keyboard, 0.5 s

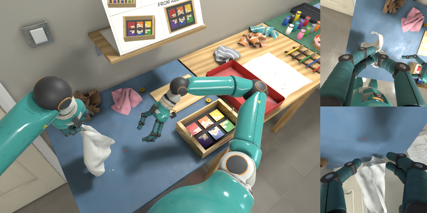R -40 733 454, -55 74 -38, 45 -12 -89, 50, tips 0 -34 146, 12 33 147, -12 33 147. L -233 551 364, -12 94 30, 68 -15 72, 0, tips 0 5 145, 12 -3 146, -12 -5 147. Base. Camera 862, 3 78 63, 100 -3 0

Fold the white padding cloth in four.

R> d2 w2 i2 q7 j10 L> r22 w2 i2 e4 j2
